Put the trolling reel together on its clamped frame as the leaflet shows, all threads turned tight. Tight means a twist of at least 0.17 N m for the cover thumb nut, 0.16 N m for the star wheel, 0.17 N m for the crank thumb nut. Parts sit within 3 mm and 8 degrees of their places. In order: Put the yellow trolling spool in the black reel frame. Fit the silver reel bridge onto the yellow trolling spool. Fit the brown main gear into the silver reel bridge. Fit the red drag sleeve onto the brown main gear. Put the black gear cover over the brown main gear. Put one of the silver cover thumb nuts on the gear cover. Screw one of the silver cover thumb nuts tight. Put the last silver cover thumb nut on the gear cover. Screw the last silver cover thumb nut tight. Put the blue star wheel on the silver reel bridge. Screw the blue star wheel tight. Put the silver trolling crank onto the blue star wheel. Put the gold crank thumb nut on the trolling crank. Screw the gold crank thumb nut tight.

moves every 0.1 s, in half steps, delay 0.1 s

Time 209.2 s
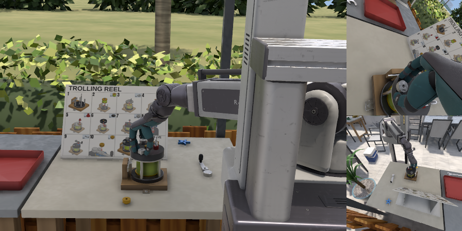C516 R479618553502600500423502564032t515524622i524571623m506571623r492532578l482532570e519564522

R503498503497392503500t500505500i500495500m501496500
R501498504497390503500t500505500i500492500m500496500
R501498504497390503500t500504500i500497500m500496500
Rt499500500i500496500m500496500
R500498503497526500500t499502499i500501500m500501500
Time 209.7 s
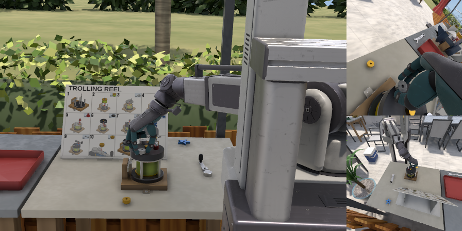C516 R479618553501600502408501461022t516528622i524565623m506566623r492532578l482532570e517565546

R500500500497588500500t500510497i499496499m500498499r500499498l501500499
R502498499498606501500t502521493i499492498m499493497r500499496l501499496
R503498500501608502500t504530487i498487496m499487494
R500498500503606500500t506530486i498486495m499487494r500499496l502499496
R498496501504602502500t507528488i498485496r500499496l502500496
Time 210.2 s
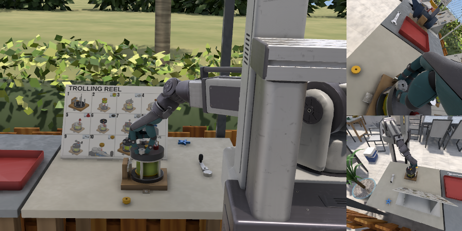C516 R479619553502600499403502526016t512531621i524563622m506563622r492531575l482531567e521564531

R498496501503600503500t507527488i498486496m500488495r500499496l501500496
R498496501501600502500t507526489i497487497m500489496r500499496l501499496
R498498501503602500500t508523491i497490497m500490496r500499496l500499496
R500498503503608500500t509519493i498492498m500492497r500499496
R498498504502610499500t510516494i498493498m500493497r500499496l500500498
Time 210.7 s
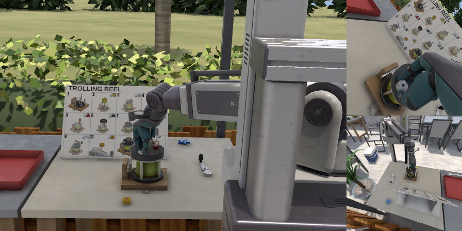C516 R479618553501600498456502590016t510532621i524562623m506564622r492529571l484530561e511564513

R500498506502610499500t510513496i498494499m500494498r500499496l500501498
R498498504502610499500t512511497i498495499r500500496
R501498504500610497500t506508498i499497499m499496499r500500498
R504500505500610497500t498503499i500499500m500498499r500500501l500499501
R504500502500598497500t494501499i501501500m500499499r500500502l500499501
